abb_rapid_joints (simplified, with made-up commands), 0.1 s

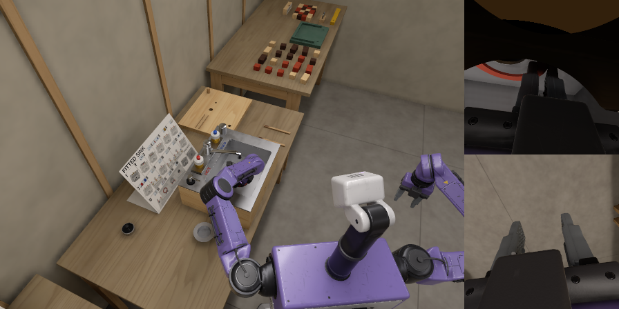R joints 99 98 103 127 50 139 14, 341 -401 328, 0 0 -100, 59 81 0, 50. L joints 101 18 48 69 -67 -78 -44, 633 222 100, 19 36 -91, -88 47 0, 13. Torso joints 765. Base. Camera -231 310 1323, 65 -5 -76, -8 -100 0
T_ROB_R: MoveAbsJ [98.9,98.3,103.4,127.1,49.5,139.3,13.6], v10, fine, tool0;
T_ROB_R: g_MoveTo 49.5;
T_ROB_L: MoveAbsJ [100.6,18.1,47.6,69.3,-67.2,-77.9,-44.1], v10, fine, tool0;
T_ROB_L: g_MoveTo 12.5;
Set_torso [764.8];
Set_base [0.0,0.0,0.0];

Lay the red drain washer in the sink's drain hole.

T_ROB_L: MoveAbsJ [98.9,16.8,48.4,65.9,-67.2,-78.6,-45.3], v150, fine, tool0;
T_ROB_L: g_MoveTo 0.0;
Set_base [0.1,0.0,0.0];
